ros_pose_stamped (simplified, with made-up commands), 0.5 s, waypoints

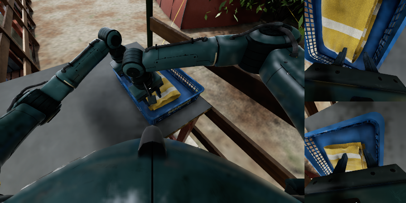R 430 -4 841, 17 -25 -95, -53 79 -31, 49. L 571 87 842, 17 -27 -95, -52 79 -32, 49. Base. Head 0 52. Camera 104 0 1242, 62 0 -79, 0 -100 0
right_pose: {position: {x: 0.4302, y: -0.0036, z: 0.8409}, orientation: {x: -0.285, y: 0.946, z: -0.148, w: 0.045}}
right_gripper: {position: 0.0491}
left_pose: {position: {x: 0.5708, y: 0.0872, z: 0.8425}, orientation: {x: -0.284, y: 0.945, z: -0.157, w: 0.042}}
left_gripper: {position: 0.0493}
base: {forward: 0.0000, left: 0.0000, turn_left: 0.000}
head: {pan: 0.000, tilt: 0.908}

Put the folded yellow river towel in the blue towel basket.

right_pose: {position: {x: 0.4301, y: -0.0036, z: 0.8491}, orientation: {x: -0.285, y: 0.946, z: -0.148, w: 0.043}}
left_pose: {position: {x: 0.5697, y: 0.0873, z: 0.8504}, orientation: {x: -0.284, y: 0.945, z: -0.157, w: 0.042}}
base: {forward: -0.0003, left: 0.0000, turn_left: 0.000}
